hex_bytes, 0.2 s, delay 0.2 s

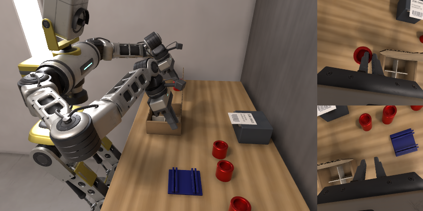R 46 417 585, 42 91 -6, -16 1 -99, 24. L 80 395 878, 52 85 -7, -14 0 -99, 11. Base. Camera 533, -1 51 86, 100 2 0

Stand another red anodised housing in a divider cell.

9749B08E17E1822821C847CDA1884D800800800EF0800800800
